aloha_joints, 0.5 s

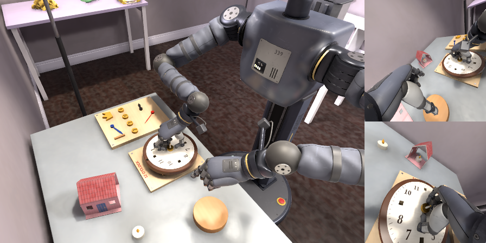R joints 54 29 -80 116 21 -103 97, 473 -83 32, 0 0 -100, 94 -35 0, 21, tips 17 22 106, 17 72 107, 6 43 74, -10 41 64, -21 39 59. L joints 93 67 -104 120 82 -32 22, 487 162 155, -2 -27 -96, -79 59 -16, 64, tips 15 7 124, 15 -99 126, 6 -44 74, -10 -40 66, -22 -39 59. Torso joints 654. Base. Camera 787 428 726, -43 -60 -68, -82 57 1
[1.622, 1.163, -1.817, 2.089, 1.436, -0.559, 0.378, 0.67, 0.015, 0.007, 0.124, 0.015, -0.099, 0.126, 0.006, -0.044, 0.074, -0.010, -0.040, 0.066, -0.022, -0.039, 0.059, 0.948, 0.500, -1.405, 2.025, 0.372, -1.789, 1.697, 0.22, 0.017, 0.022, 0.106, 0.017, 0.072, 0.107, 0.006, 0.043, 0.074, -0.010, 0.041, 0.064, -0.021, 0.039, 0.059, 0.654, 0.000, 0.000, 0.000]

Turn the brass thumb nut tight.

[1.622, 1.164, -1.816, 2.089, 1.439, -0.559, 0.375, 0.67, 0.015, 0.008, 0.125, 0.015, -0.101, 0.125, 0.006, -0.044, 0.074, -0.010, -0.040, 0.066, -0.021, -0.040, 0.059, 1.101, 0.783, -1.516, 2.052, 0.690, -1.002, 0.822, 0.22, 0.017, 0.021, 0.107, 0.017, 0.072, 0.107, 0.006, 0.043, 0.074, -0.010, 0.040, 0.065, -0.021, 0.039, 0.060, 0.654, 0.000, 0.000, -0.001]
